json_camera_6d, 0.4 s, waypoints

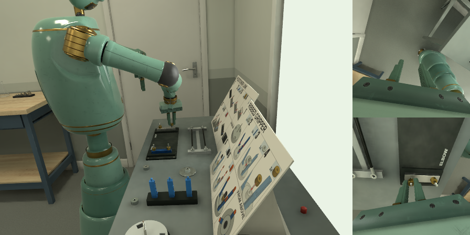R -24 26 1297, 4 87 49, -97 16 -21, 15. L -219 -192 1609, 8 94 33, 26 30 -92, 40. Base. Camera 508, -8 -94 -33
{"right": {"position": [-0.024, 0.026, 1.297], "rotation": [0.257, 0.463, -0.848, -0.966, 0.159, -0.206], "gripper": 0.015}, "left": {"position": [-0.219, -0.192, 1.609], "rotation": [0.963, -0.157, 0.219, 0.258, 0.304, -0.917], "gripper": 0.040}, "base": [0.000, 0.000, 0.000]}

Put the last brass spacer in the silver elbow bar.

{"right": {"position": [-0.024, 0.036, 1.300], "rotation": [0.257, 0.462, -0.849, -0.966, 0.158, -0.206], "gripper": 0.000}, "left": {"position": [-0.219, -0.192, 1.609], "rotation": [0.963, -0.159, 0.218, 0.258, 0.304, -0.917], "gripper": 0.040}, "base": [0.000, 0.000, 0.000]}
